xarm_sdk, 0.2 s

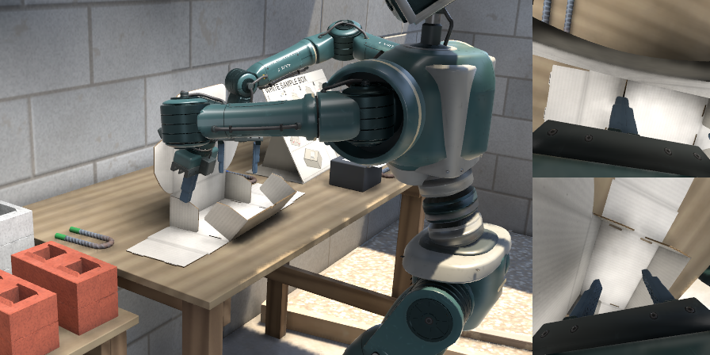R 490 -46 903, 2 0 -100, -78 -62 -1, 71. L 522 117 867, 26 1 -97, 5 -100 1, 0. Base. Camera -424 1324 1398, 50 -82 -30, -85 -53 4
right.set_servo_cartesian([490.1, -46.4, 903.0, -179.4, -0.8, -51.4])
right.set_gripper_position(546)
left.set_servo_cartesian([521.7, 117.4, 867.0, 179.5, -15.2, 3.2])
left.set_gripper_position(0)
base.move(0.0, 0.0, 0.0)

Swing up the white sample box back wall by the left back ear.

right.set_servo_cartesian([477.8, -67.0, 902.0, -179.8, -0.3, -60.9])
left.set_servo_cartesian([524.6, 118.9, 853.1, 179.7, -15.1, 3.2])
base.move(-0.1, 0.0, 0.0)
